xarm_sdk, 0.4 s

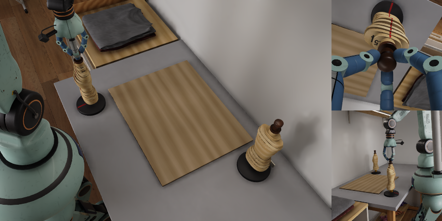R 262 157 285, 1 0 -100, 41 91 0, 21, tips 0 -18 146, 17 9 147, -15 9 147. Base. Camera -44 -592 961, 43 43 -80, 73 -68 2
arm.set_servo_cartesian([262.0, 156.9, 285.0, 179.9, 0.6, 156.0])
arm.set_gripper_position(124)
arm.move_thumb(0.0, -18.5, 146.4)
arm.move_index(16.6, 8.7, 146.7)
arm.move_middle(-15.4, 9.3, 146.6)
base.move(0.0, 0.0, 0.0)

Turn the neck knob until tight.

arm.set_servo_cartesian([262.0, 157.2, 284.9, 179.3, 0.0, 104.9])
arm.set_gripper_position(38)
arm.move_thumb(0.0, -12.0, 143.7)
arm.move_index(7.0, 3.5, 142.3)
arm.move_middle(-6.5, 3.6, 142.3)
base.move(0.0, -0.1, 0.0)
